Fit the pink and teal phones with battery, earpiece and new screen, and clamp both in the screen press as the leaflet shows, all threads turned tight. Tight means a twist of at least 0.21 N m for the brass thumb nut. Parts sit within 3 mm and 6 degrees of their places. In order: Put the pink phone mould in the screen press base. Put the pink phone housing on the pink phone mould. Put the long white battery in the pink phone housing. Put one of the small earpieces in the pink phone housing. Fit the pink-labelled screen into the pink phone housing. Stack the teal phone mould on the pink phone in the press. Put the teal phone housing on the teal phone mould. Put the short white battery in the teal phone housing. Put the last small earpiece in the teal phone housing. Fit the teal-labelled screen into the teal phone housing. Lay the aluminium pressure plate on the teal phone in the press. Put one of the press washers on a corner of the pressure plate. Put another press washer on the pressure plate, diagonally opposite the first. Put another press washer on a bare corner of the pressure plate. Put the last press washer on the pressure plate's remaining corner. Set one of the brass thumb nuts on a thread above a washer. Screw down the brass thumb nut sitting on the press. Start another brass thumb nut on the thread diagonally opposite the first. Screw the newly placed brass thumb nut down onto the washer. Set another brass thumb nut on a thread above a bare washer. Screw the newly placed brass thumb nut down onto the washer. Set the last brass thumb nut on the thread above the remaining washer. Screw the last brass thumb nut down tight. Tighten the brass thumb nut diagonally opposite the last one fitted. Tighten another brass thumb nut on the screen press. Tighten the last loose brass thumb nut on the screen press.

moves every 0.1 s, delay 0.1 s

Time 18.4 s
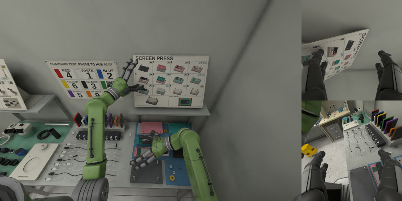C543 R487640310419559500513518598126t518426647i518574647m482574647r482426647e549623236 L479571379556482581481402491126t518574647i518422645m482426646r482574647e449623263

R517483512515488481500 L480472501507494486500i500501500
R511486508511493487500 L480471500507495486500i500502501
R506493504506497493500 L481472501506495486500i500503501
R502497501 L480474501506494486500i500503501
L478476500506494486500i500503501
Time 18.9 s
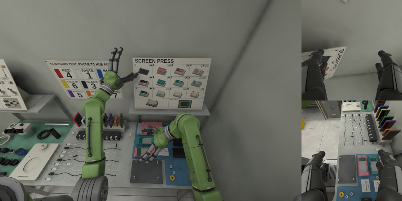C543 R492636314433574502503500600126t518426647i518574647m482574647r482426647e548619243 L467556380541461583459412478126t518574647i518425646m482426646r482574647e448623265

L476479498506495485500
L473482496505495485500
L471483494505494486500
L471483493505494486500
L471484493505495486500
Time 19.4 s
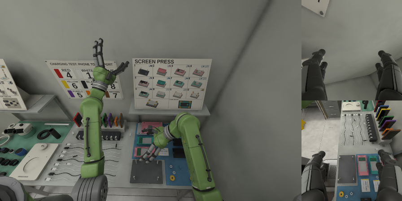C543 R492636314433574502503500600126t518426647i518574647m482574647r482426647e548619243 L452546379520445581440427466126t518574647i518426646m482426646r482574647e447624264

L471484493506495486500e499496499
L474486494505495487500e499496500
L484492497503497491500e500498501
L495497498e500500501
hold
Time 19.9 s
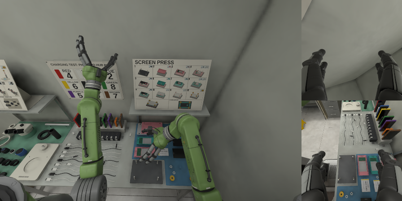C543 R492637314433574502503500600126t518426647i518574647m482574647r482426647e548619243 L441542377505438578431442458126t518574647i518426646m482426646r482574647e447623264

hold
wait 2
R500499498 L501499498
R500499497
Re497528514 L501498498
hold
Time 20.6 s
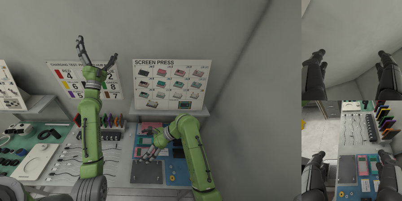C543 R492637313433574502503500600126t518426647i518574647m482574647r482426647e548619242 L441542377505438578431442458126t518574647i518426646m482426646r482574647e447623264

L500499498
hold
L493496497501498497500
L481490495503496491500
L473488493505496487500
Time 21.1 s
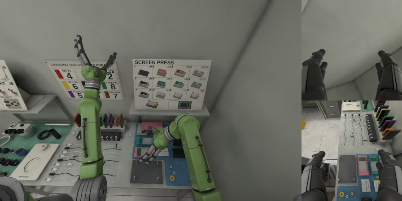C543 R492637313433574502503500600126t518426647i518574647m482574647r482426647e548619242 L438540376500436577429446455126t518574647i518426646m482426646r482574647e447623264

L470490491505495486500
L469495490505495485500
L469498489505495485500
L468499488505495485500
L468499488505495485500
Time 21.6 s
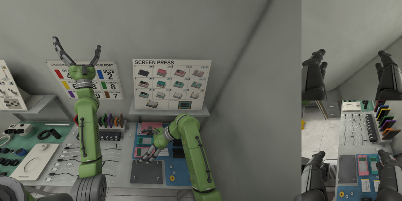C543 R492637313433574502503500600126t518426647i518574647m482574647r482426647e548619242 L420537371476433570422471445126t518574647i518426646m482426646r482574647e446624265

L469500488505495485500
L469500488505495485500
L469500488505495485500
L469500487505495485500
L470503487505495485500
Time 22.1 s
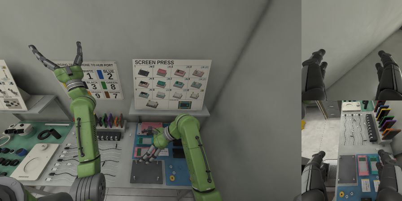C543 R492637313433574502503500600126t518426647i518574647m482574647r482426647e548619242 L403538365453437561422497437126t518574647i518426646m482426646r482574647e445624266

L472507486505495485500
L473511486505495485500e500498500
L474514486505495485500e500498499
L475515485505495484500
L475515485505495484500
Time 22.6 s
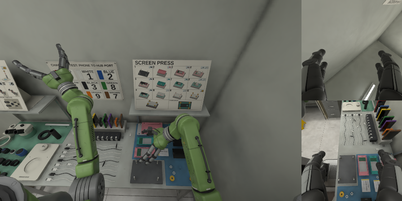C543 R492638313433574502503500600126t518426647i518574647m482574647r482426647e548620242 L387545358432447551430523432126t518574647i518426646m482426646r482574647e445624265

R501499499 L475515485505495484500
L474516485504495485500
L475516485504495485500
L476517485505495484500
L480519486505495484500
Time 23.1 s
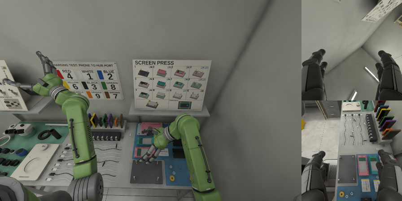C543 R492637313433574502503500600126t518426647i518574647m482574647r482426647e548619242 L373555351416465541446547430126t518574647i518426646m482426646r482574647e443623266

L483523486505495484500
L486525486505495483500
L487526486505495483500
L487527486505495483500
L486527486505495483500
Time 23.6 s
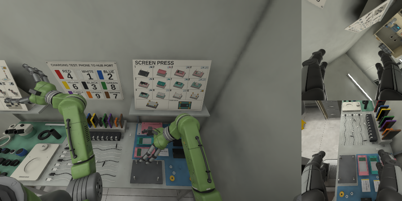C543 R492637313433574502503500600126t518426647i518574647m482574647r482426647e548619242 L365569344406488532469566432126t518574647i518426646m482426646r482574647e443623265

L487527486505495483500
L488527486505495483500
L491528487505495483500
L495528488506495483500
L499529489506495483500
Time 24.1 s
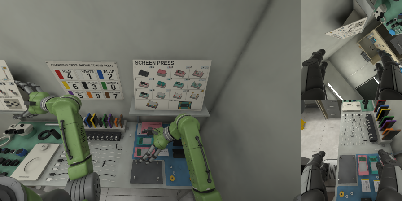C543 R492637313433574502503500600126t518426647i518574647m482574647r482426647e548619242 L359585337404515524497578438126t518574647i518426646m482426646r482574647e441623265

L502529490505495482500
L503530490505496482500
L503530490505496482500
L503530490505495482500
L504530490505495482500
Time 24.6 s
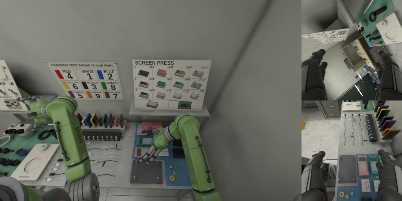C543 R492637313433574502503500600126t518426647i518574647m482574647r482426647e548619242 L360602332411543519527580446126t518574647i518426646m482426646r482574647e440622264

L506528492506495482500
L509526493506495482500
L513523495506496482500
L516522496505496482500
L518522496505495482500
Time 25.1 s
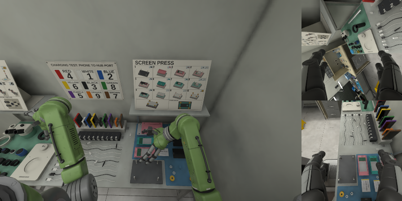C543 R492637313433574502503500600126t518426647i518574647m482574647r482426647e548619242 L366617329428567518556572458126t518574647i518426646m482426646r482574647e439621263

L518522496506495482500
L517522496506496482500
L517521496505496483500
L515518497504497485500
L511513498503497489500
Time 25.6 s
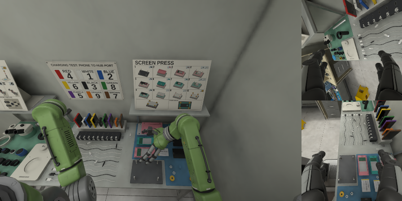C543 R492637313433574502503500600126t518426647i518574647m482574647r482426647e548619242 L376629328449584520578555469126t518574647i518426646m482426646r482574647e439622261

L506507498502498494500
hold
hold
hold
R501502499e499504502 L500501499e500500499
R501507499e499509502 L500507499e500505499
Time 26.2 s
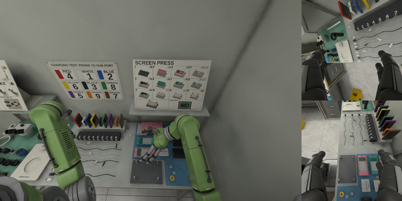C543 R492638314433574502503500600126t518426647i518574647m482574647r482426647e548620242 L377631328454586521581551471126t518574647i518426646m482426646r482574647e439622261

R501515499e500513500 L501515499e500513499
R500520499e500517499 L501521499e501518498
R500520499e500518500 L501520499e501518498
R501518498e500518500 L501517498e500518499
R501516498e500517500 L501515498e499518500
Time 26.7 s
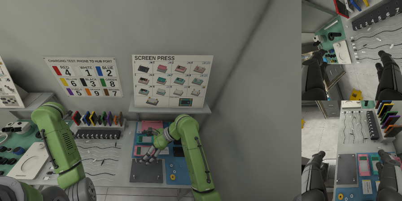C543 R492639313433574502503500600126t518426647i518574647m482574647r482426647e549620242 L377633328454586521581551471126t518574647i518426646m482426646r482574647e439622260

R501517499e500518501 L500517499e499518500
R500517499e500517501 L500517499e499517500
R500517499e500517501 L500516499e500517500
R501516499e500516501 L501515499e500516500
R501515499e500516501 L501515499e500516500
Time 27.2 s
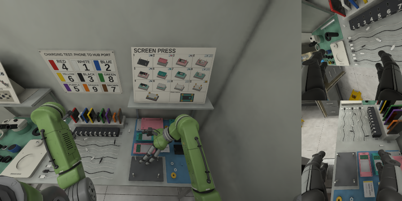C543 R492639314433574502503500600126t518426647i518574647m482574647r482426647e548620242 L377633328454586521581551471126t518574647i518426646m482426646r482574647e439622260

R501515498e500516501 L501515499e500516500
R500516498e500516501 L501515499e499517500
R500517499e500517501 L500516499e499517500
R501514499e500516502 L500514499e499516501
R501509499e499513503 L501509499e498513502
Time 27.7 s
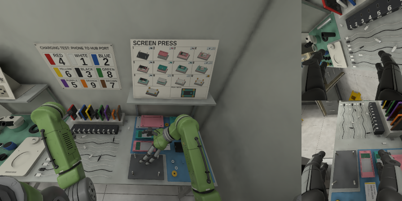C543 R492639313433574502503500600126t518426647i518574647m482574647r482426647e548620242 L377632328454586521581551471126t518574647i518426646m482426646r482574647e439622260

Le499506501
hold
hold
Re499500501 Le499501500
hold
